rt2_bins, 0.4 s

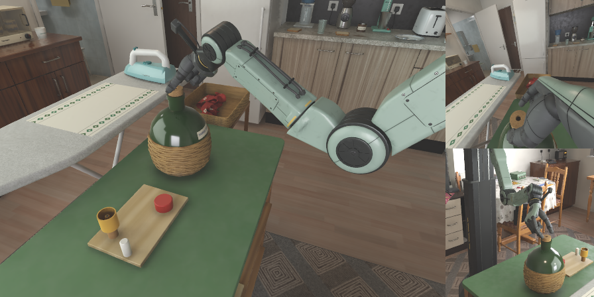R 785 -247 301, 69 7 -72, 10 -100 0, 38, tips 19 16 149, 20 94 150, 8 53 82, -13 49 74. Camera 380 417 588, 30 -77 -56, -93 -36 1

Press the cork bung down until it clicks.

0 125 153 129 128 128 128 172 128 128 128 128 128 128 128 126 132 127 128 130
